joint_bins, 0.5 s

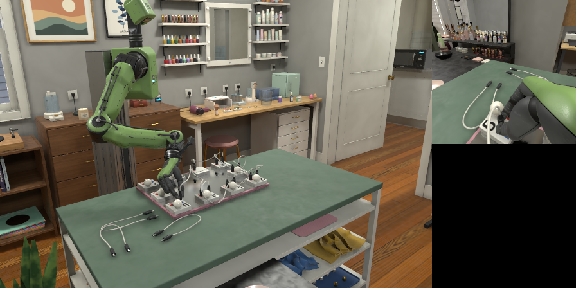R joints -15 52 103 -90 146, 372 -569 897, 47 -32 -82, -52 -85 3, 0, tips 14 36 125, 16 58 126, 7 45 65, -10 42 58. Torso joints 764. Base. Camera 658 -1635 1415, -14 95 -29, 99 14 -2

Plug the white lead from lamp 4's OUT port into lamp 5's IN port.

127 128 128 129 128 0 128 128 128 128 128 128 128 128 128 128 128 128 128 128 128 128
